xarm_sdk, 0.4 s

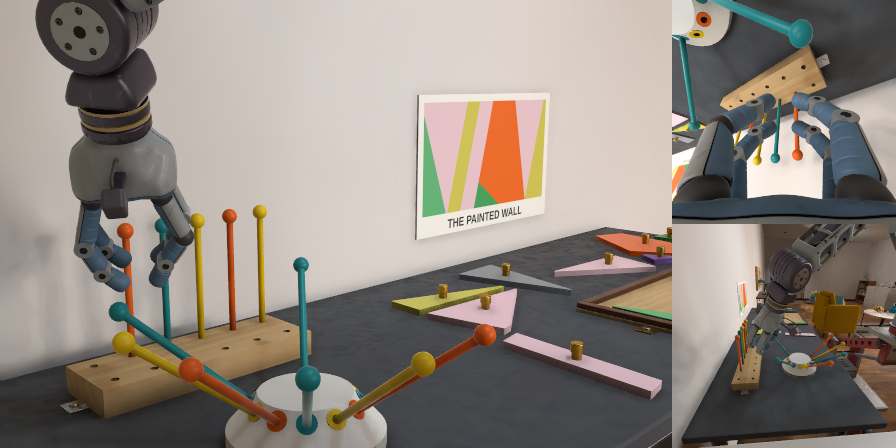R 414 -710 154, -26 -32 -91, 84 -54 -5, 17, tips 18 -16 146, 18 17 147, -18 17 146, -18 -17 147. Base. Camera 758 -49 326, -67 -72 -18, -74 68 0
arm.set_servo_cartesian([413.5, -710.0, 153.6, -177.0, 24.4, 58.3])
arm.set_gripper_position(115)
arm.move_thumb(18.4, -16.4, 146.4)
arm.move_index(18.4, 16.7, 147.1)
arm.move_middle(-18.4, 16.8, 146.5)
arm.move_ring(-18.4, -16.9, 146.6)
base.move(0.0, 0.0, 0.0)

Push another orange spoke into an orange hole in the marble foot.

arm.set_servo_cartesian([417.1, -737.8, 133.7, -180.6, 29.3, 57.6])
arm.set_gripper_position(116)
arm.move_thumb(18.4, -16.4, 146.7)
arm.move_index(18.4, 16.8, 147.0)
arm.move_middle(-18.4, 16.9, 146.4)
arm.move_ring(-18.4, -16.5, 146.7)
